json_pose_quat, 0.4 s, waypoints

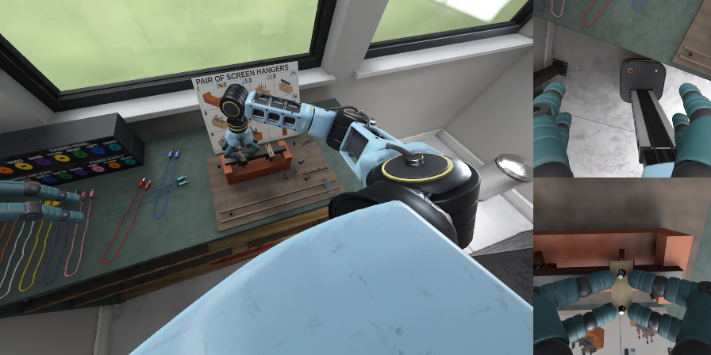R 493 -211 112, -1 4 -100, 33 94 4, 10, tips 19 -13 108, 19 13 108, -19 13 108, -19 -13 108. L 361 199 379, 0 0 -100, 0 -100 0, 112, tips 19 66 131, 19 -66 131, -19 -66 131, -19 66 131. Base. Head -36 58. Camera 109 -40 630, 42 -31 -85, -59 -81 0
{"right": {"position": [0.493, -0.211, 0.112], "rotation": [0.008, -0.166, -0.986, -0.020], "gripper": 0.010, "thumb": [0.019, -0.013, 0.108], "index": [0.019, 0.013, 0.108], "middle": [-0.019, 0.013, 0.108], "ring": [-0.019, -0.013, 0.108]}, "left": {"position": [0.361, 0.199, 0.379], "rotation": [0.000, 1.000, 0.000, -0.001], "gripper": 0.112, "thumb": [0.019, 0.066, 0.131], "index": [0.019, -0.066, 0.131], "middle": [-0.019, -0.066, 0.131], "ring": [-0.019, 0.066, 0.131]}, "base": [0.000, 0.000, 0.000], "head": [-0.632, 1.019]}

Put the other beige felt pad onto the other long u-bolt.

{"right": {"position": [0.493, -0.208, 0.100], "rotation": [0.003, -0.165, -0.986, -0.013], "gripper": 0.000, "thumb": [0.019, -0.009, 0.105], "index": [0.019, 0.006, 0.104], "middle": [-0.019, 0.006, 0.102], "ring": [-0.019, -0.006, 0.104]}, "left": {"position": [0.360, 0.199, 0.379]}}
